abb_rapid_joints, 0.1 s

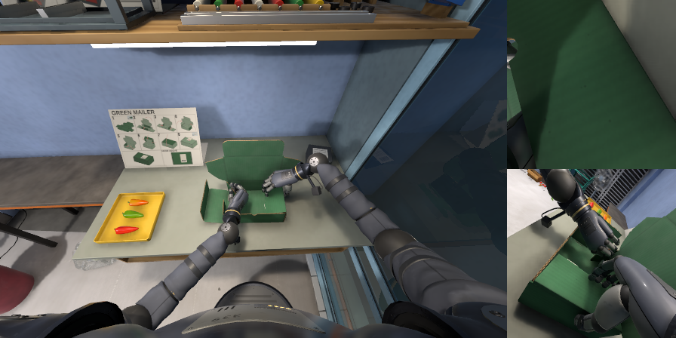R joints 32 26 -37 81 79 -75 -67, 507 -96 84, 0 14 -99, -1 99 14, 64, tips 15 7 125, 21 84 126, 5 88 125, -12 84 122, -27 86 109. L joints 1 12 -41 94 -65 -35 0, 536 92 67, 82 51 -27, -54 84 -2, 0, tips 13 -41 123, 20 -53 125, 4 -53 126, -12 -47 122, -27 -49 109. Torso joints 797. Base. Head 0 50. Camera 124 -1 704, 64 0 -77, 0 -100 0
T_ROB_R: MoveAbsJ [32.4,26.3,-37.2,81.2,79.4,-74.5,-67.0], vmax, fine, tool0;
T_ROB_R: g_MoveTo 63.6;
T_ROB_R: Set_thumb [15.4,7.2,124.6];
T_ROB_R: Set_index [20.6,83.7,125.8];
T_ROB_R: Set_middle [4.5,88.0,125.4];
T_ROB_R: Set_ring [-12.4,84.3,121.7];
T_ROB_R: Set_little [-27.5,85.7,109.4];
T_ROB_L: MoveAbsJ [0.9,12.3,-40.8,93.5,-64.7,-35.3,0.3], vmax, fine, tool0;
T_ROB_L: g_MoveTo 0.0;
T_ROB_L: Set_thumb [13.4,-41.0,123.1];
T_ROB_L: Set_index [20.4,-52.6,125.2];
T_ROB_L: Set_middle [3.7,-52.7,126.0];
T_ROB_L: Set_ring [-12.0,-47.3,121.6];
T_ROB_L: Set_little [-27.1,-49.3,109.4];
Set_torso [796.8];
Set_base [0.0,0.0,0.0];
Set_head [-0.1,50.1];

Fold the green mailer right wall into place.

T_ROB_R: MoveAbsJ [33.1,25.9,-39.2,79.9,76.3,-74.3,-66.1], vmax, fine, tool0;
T_ROB_R: g_MoveTo 47.7;
T_ROB_R: Set_thumb [15.3,21.4,124.1];
T_ROB_R: Set_index [20.6,80.3,125.8];
T_ROB_R: Set_middle [4.5,84.9,125.4];
T_ROB_R: Set_ring [-12.4,83.2,121.7];
T_ROB_R: Set_little [-27.5,85.8,109.4];
T_ROB_L: MoveAbsJ [0.4,11.1,-40.7,90.4,-73.1,-35.0,6.8], vmax, fine, tool0;
T_ROB_L: Set_thumb [20.2,-74.1,104.6];
T_ROB_L: Set_index [19.4,-32.6,115.1];
T_ROB_L: Set_middle [4.8,-41.1,119.7];
Set_torso [795.9];
